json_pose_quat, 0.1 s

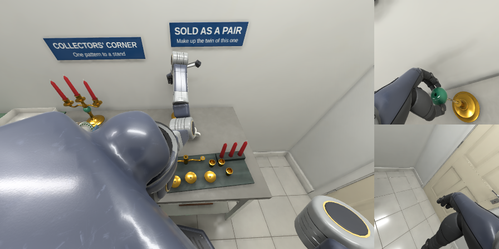R 398 -338 193, 0 0 -100, 100 0 0, 96, tips 15 -12 123, 21 106 124, 4 106 125, -13 107 122, -28 104 102. L 444 691 226, 0 0 -100, -27 -96 0, 36, tips 15 -20 124, 23 -71 125, 6 -71 125, -10 -43 56, -22 -42 51. Base. Head 55 46. Camera 80 68 663, 39 57 -72, 82 -57 0
{"right": {"position": [0.398, -0.338, 0.193], "rotation": [0.001, -0.707, -0.707, 0.001], "gripper": 0.096, "thumb": [0.015, -0.012, 0.123], "index": [0.021, 0.106, 0.124], "middle": [0.004, 0.106, 0.125], "ring": [-0.013, 0.107, 0.122], "little": [-0.028, 0.104, 0.102]}, "left": {"position": [0.444, 0.691, 0.226], "rotation": [0.000, -0.991, 0.137, 0.000], "gripper": 0.036, "thumb": [0.015, -0.020, 0.124], "index": [0.023, -0.071, 0.125], "middle": [0.006, -0.071, 0.125], "ring": [-0.010, -0.043, 0.056], "little": [-0.022, -0.042, 0.051]}, "base": [0.000, 0.000, 0.000], "head": [0.963, 0.804]}

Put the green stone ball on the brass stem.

{"right": {"position": [0.398, -0.338, 0.192], "rotation": [0.001, -0.707, -0.707, 0.000]}, "left": {"position": [0.445, 0.691, 0.221], "rotation": [-0.010, -0.991, 0.137, -0.009], "gripper": 0.021, "thumb": [0.016, -0.032, 0.122], "index": [0.023, -0.066, 0.124], "middle": [0.006, -0.065, 0.123], "little": [-0.022, -0.042, 0.050]}}
